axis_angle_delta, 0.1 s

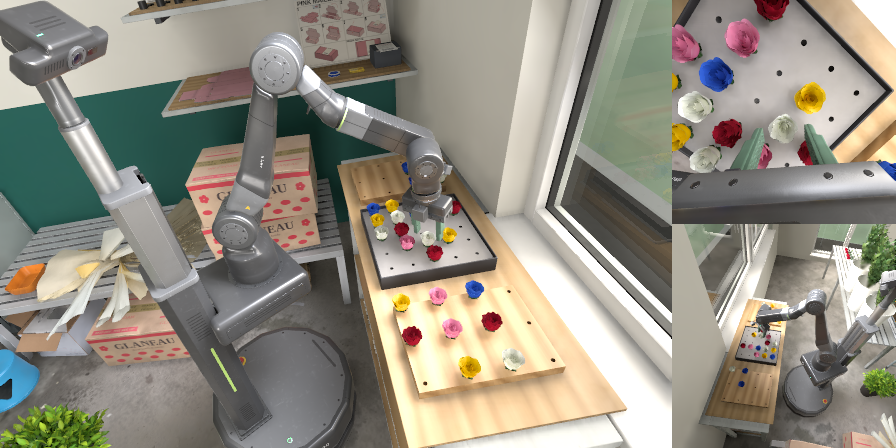R 428 -344 98, 12 2 -99, 26 -96 1, 52. Base. Camera -156 -851 751, 41 67 -62, 79 -60 -12

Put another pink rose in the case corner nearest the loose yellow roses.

position: -2.0 -2.4 2.8; rotation: 0.82 0.45 -0.37 0.1
base: 0.0 0.0 0.0
